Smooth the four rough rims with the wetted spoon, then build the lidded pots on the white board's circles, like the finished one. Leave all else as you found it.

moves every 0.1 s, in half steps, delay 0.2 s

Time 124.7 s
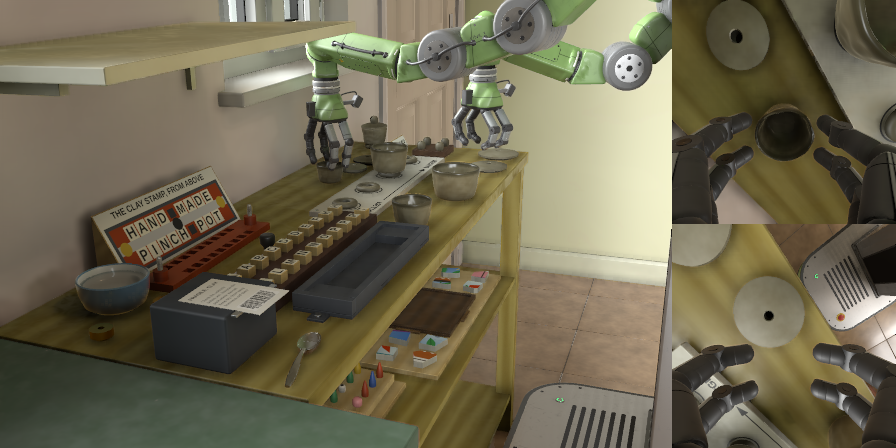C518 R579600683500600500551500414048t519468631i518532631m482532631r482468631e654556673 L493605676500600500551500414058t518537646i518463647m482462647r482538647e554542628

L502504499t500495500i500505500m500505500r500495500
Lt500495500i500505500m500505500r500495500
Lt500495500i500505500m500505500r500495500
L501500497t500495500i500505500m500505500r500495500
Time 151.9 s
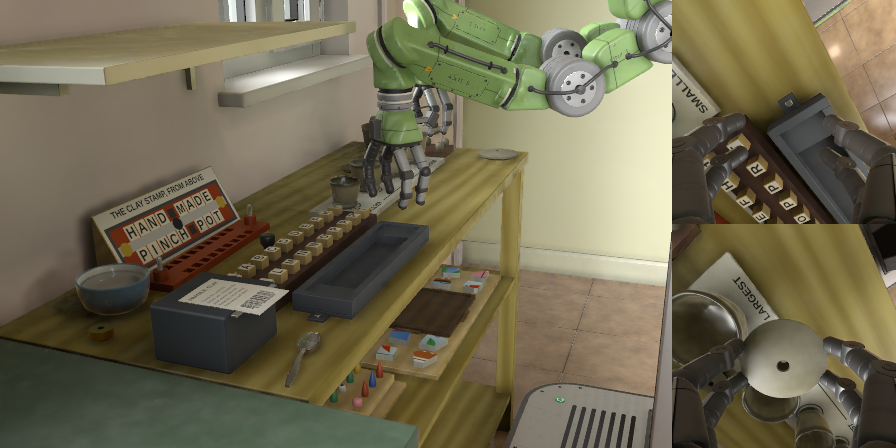C518 R545587680500600500551500414072t519456647i518544647m482543647r482456647e616546675 L523596578500600500551500414073t519545646i518456646m482456646r482545646e597552583

R430502478
R449506482
R469512489
R488518495
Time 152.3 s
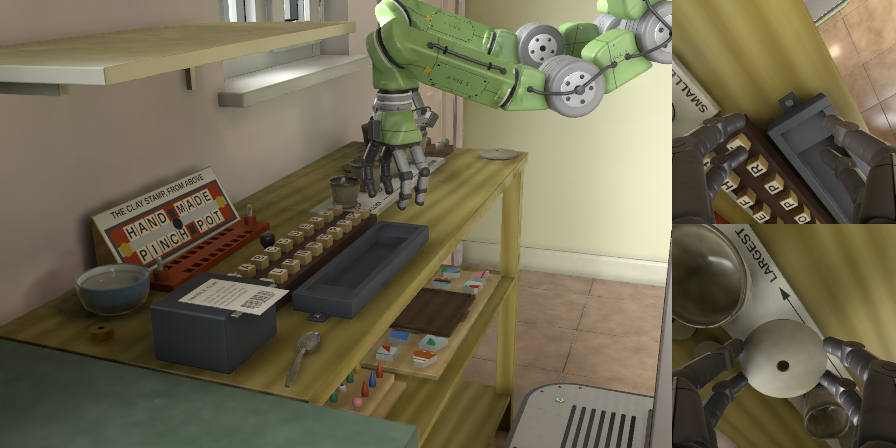C518 R531588675501600500551500414072t519456647i518544647m482543647r482456647e606544674 L523596578500600500551500414073t519545646i518456646m482456646r482545646e597552583

R498518501
R503516501
R503512501
R503506501
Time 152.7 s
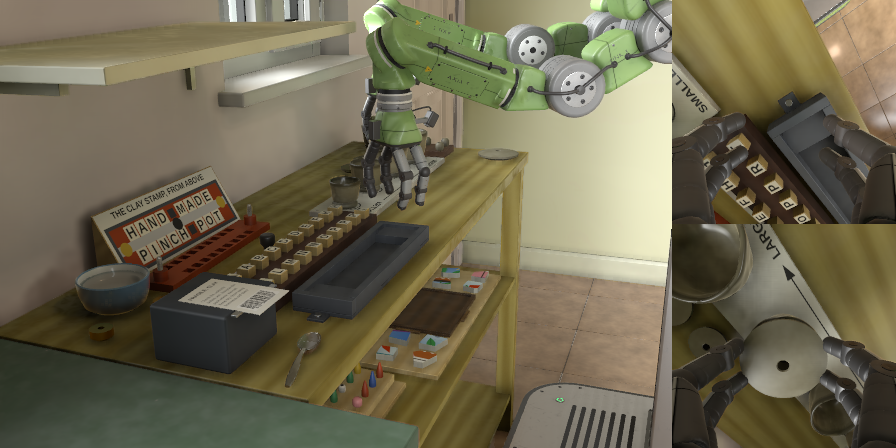C518 R526592674500600500551500414072t519456647i518544647m482543647r482456647e602546674 L523596578500600500551500414073t519545646i518456646m482456646r482545646e598552583

hold
hold
R503502501t500504500i500493500m500493500r500507500
Rt501500500i500500501m500500501r500501500
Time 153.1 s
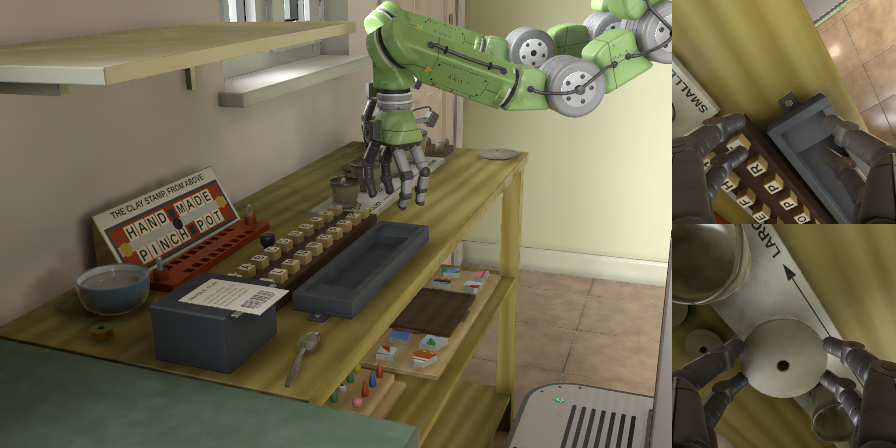C518 R527593674500600500551500414072t519456647i518544647m482543647r482456647e602546674 L523596578500600500551500414073t519545646i518456646m482456646r482545646e597552583

Rt500499500i500501500m500501500r500499500
Rt500498500i500501500m500501500r500498500
Rt499498500i500502500m500502500r500498500
R502498499t500497500i500502500m500503500r500497500
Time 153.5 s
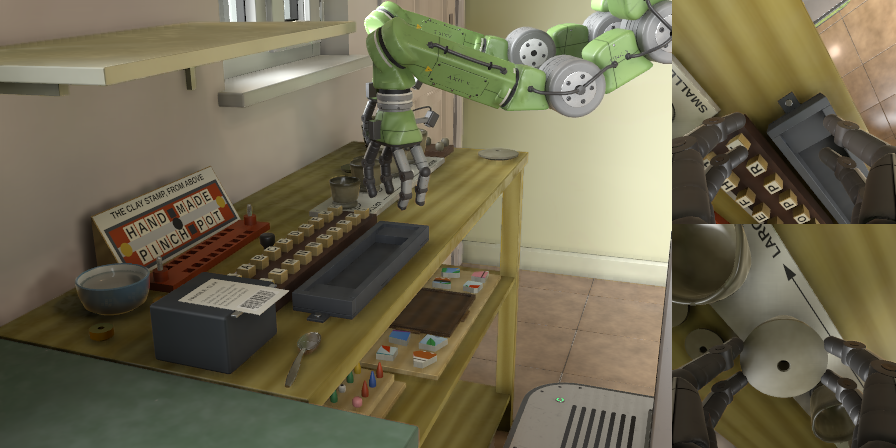C518 R527593674500600500551500414075t519455647i518545647m482545647r482455647e602546674 L523596578500600500551500414073t519545646i518456646m482456646r482545646e597552583

R502496499t500495500i500506500m500507500r500495500
R502490499t500496500i500504500m500505500r500496500
R504482501r500498500
R504472501
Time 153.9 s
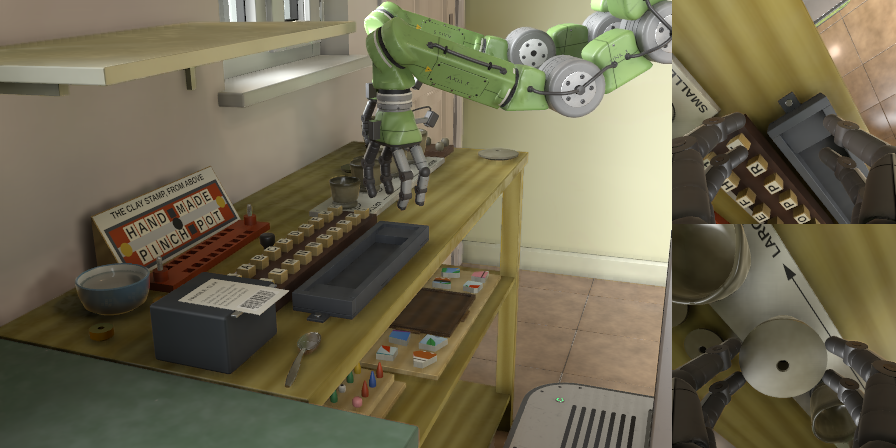C518 R526593674500600500551500414083t519450647i518549647m482549647r482451647e602546674 L523596578500600500551500414073t519545646i518456646m482456646r482545646e597552583

R503466501
R503464501
R503470501
R502478499
